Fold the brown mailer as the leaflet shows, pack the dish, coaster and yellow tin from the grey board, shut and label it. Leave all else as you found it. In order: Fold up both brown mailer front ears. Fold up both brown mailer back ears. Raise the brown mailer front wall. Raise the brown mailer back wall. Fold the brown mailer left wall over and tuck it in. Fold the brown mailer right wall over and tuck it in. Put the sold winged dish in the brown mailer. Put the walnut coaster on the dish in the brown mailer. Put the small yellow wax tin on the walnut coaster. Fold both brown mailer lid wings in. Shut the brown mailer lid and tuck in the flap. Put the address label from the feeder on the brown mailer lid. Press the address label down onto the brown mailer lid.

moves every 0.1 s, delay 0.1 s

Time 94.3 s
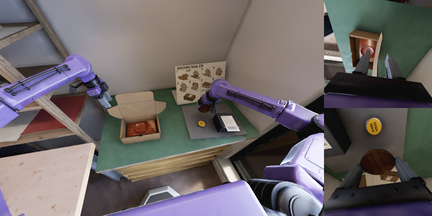C549 R564635368499596528400501494084e617571288 L425607352517599502484500599040e387553272 E489549

R441500476
R442500476500498501500
R442500476500498500500
R442500476500498500500
R442499476500498500500e470494527
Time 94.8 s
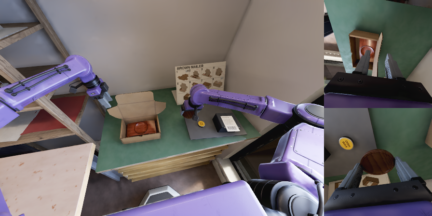C549 R537635357498596528400501491084e609569297 L425608352517599502484500599040e387553272 E489549

R442499476500498501500e468496526
R441500478500498501500e462496527
R440500481500498501500e456494527
R439501485500498500500e451494526
R439501488500498500500e448496523
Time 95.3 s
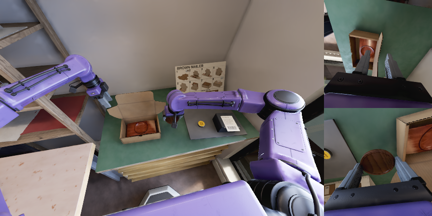C549 R509635347497596528401501488084e593566310 L425607352517599503484500599040e387552272 E489549

R438501490500498500500e444498520
R438501490500498501500e445498515
R438501491500498501500e444499511
R439503492500498501500e444502507
R440510493500498501500e445511504
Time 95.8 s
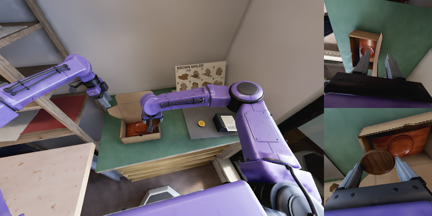C549 R481635343497596527401501485084e567564319 L425607352517599502484500599040e387552272 E489549

R446518495501498501500
R464516497
R484508500
hold
R502500501
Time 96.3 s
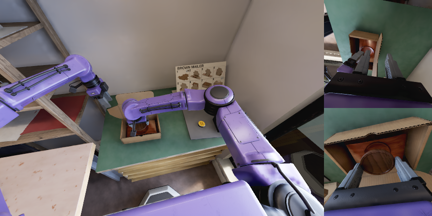C549 R464641341496596527401501483084e548569319 L425607352517598502484500599040e387552272 E489549

hold
hold
hold
hold
R500500501
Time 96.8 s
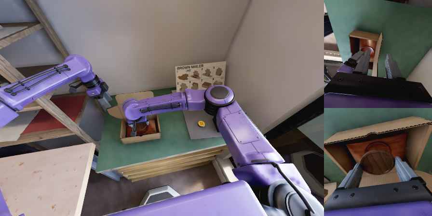C549 R464641341496596528401501483084e548569319 L425607352517598502484500599040e387553272 E489549

hold
hold
hold
R498520505
R497539510500501500500e491523500
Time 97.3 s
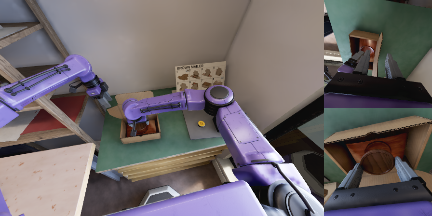C549 R463641341496596528401500483084e547569319 L425607352517598502484500599040e387553272 E489549

R497545511e489530499
R498535510
R499519505
R500508502500500500510
hold
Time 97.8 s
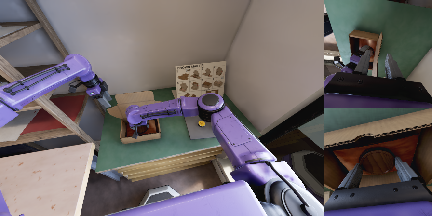C549 R462656345496596527401501484084e544578318 L425607352517598502484500599040e387552272 E489549

hold
hold
hold
hold
hold
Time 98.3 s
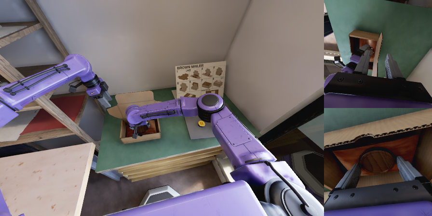C549 R462656345496596527401501484094e543578319 L425607352517598502484500599040e387552272 E489549

hold
hold
R501500500
R501500499
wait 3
R500485499
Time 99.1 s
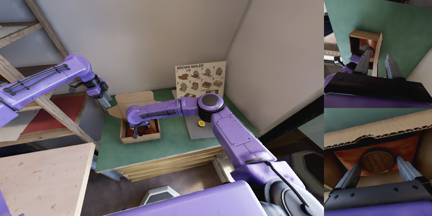C549 R463656345496596527401501484094e544578319 L425607352517598503484500599040e387552272 E489549

R501469498
R505453494499500500500e511475502
R513450491e518474502
R531460493498500500500e535477502
R549477497497500500500e548485501
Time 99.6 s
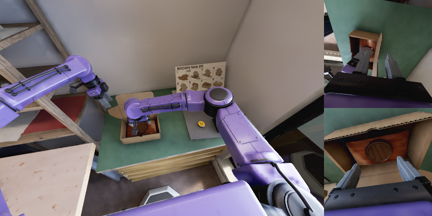C549 R465641343496596527401500484094e548571319 L425608352517598502484500599040e387553272 E489549

R561490501497500499500e558493498
R565495503497500499500e560497494
R566497502e560498489
R565497502497500499500e561499484
R565498502e557502480
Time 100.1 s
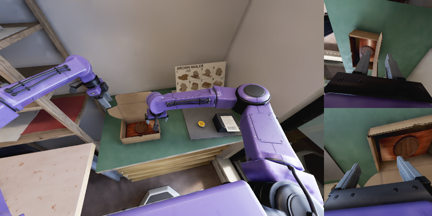C549 R492636343496597523401500484094e573566318 L425608352517598502484500599040e387553272 E489549

R565498503497500499495e557503475
R566500505497500499500e552503472
R566501507497501499493e549506469
R565502508497501499500e545509467
R564502509497500499494
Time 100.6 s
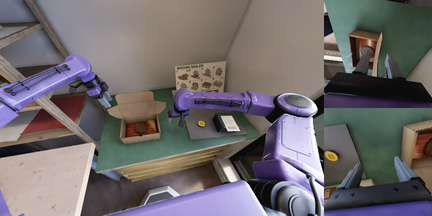C549 R522635346496598520401500484082e599567306 L425607352517598502484500599040e387553272 E489549

R564503510
R565504510498500498496
R563509510498500498500
R561516509497500499500
R556527509
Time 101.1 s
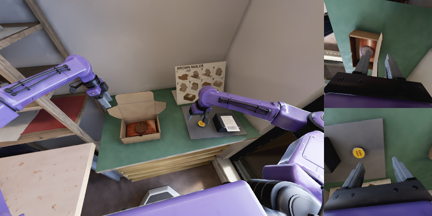C549 R551637350497599516401500484072e616571290 L425607352517598503484500599040e387553272 E489549

R549533508498501499500
R532526505
hold
R503502500
hold
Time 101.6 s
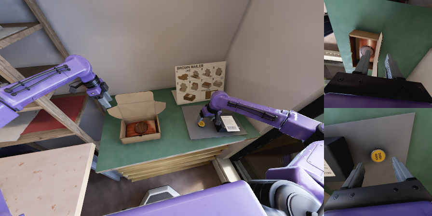C549 R567647352498599514401500484072e620574282 L425607352517599502484500599040e387553272 E489549

hold
R499518502
R499535505e494509510 Le500501500
R499542505
R499534505
